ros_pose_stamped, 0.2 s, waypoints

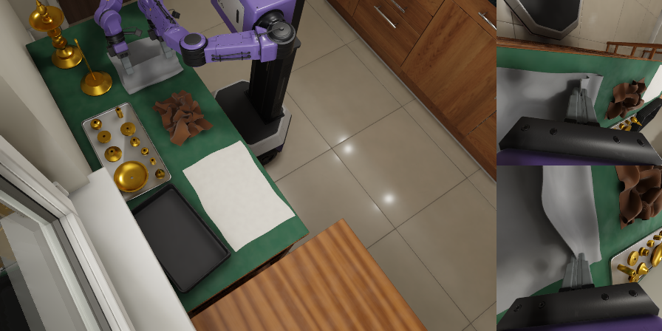R 538 -77 41, 0 51 -86, 0 86 51, 2. L 367 -83 41, 0 52 -85, 0 85 52, 2. Base. Camera 680 968 1335, -25 -33 -91, -87 49 7
right_pose: {position: {x: 0.5384, y: -0.0766, z: 0.0414}, orientation: {x: 0.003, y: 0.964, z: 0.265, w: 0.001}}
right_gripper: {position: 0.0020}
left_pose: {position: {x: 0.3666, y: -0.0829, z: 0.0411}, orientation: {x: 0.003, y: -0.963, z: -0.271, w: 0.000}}
left_gripper: {position: 0.0022}
base: {forward: 0.0000, left: 0.0000, turn_left: 0.000}

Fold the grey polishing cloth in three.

right_pose: {position: {x: 0.5377, y: -0.0900, z: 0.0254}, orientation: {x: 0.003, y: 0.952, z: 0.305, w: 0.000}}
right_gripper: {position: 0.0000}
left_pose: {position: {x: 0.3659, y: -0.0963, z: 0.0251}, orientation: {x: 0.003, y: -0.952, z: -0.306, w: -0.001}}
left_gripper: {position: 0.0046}
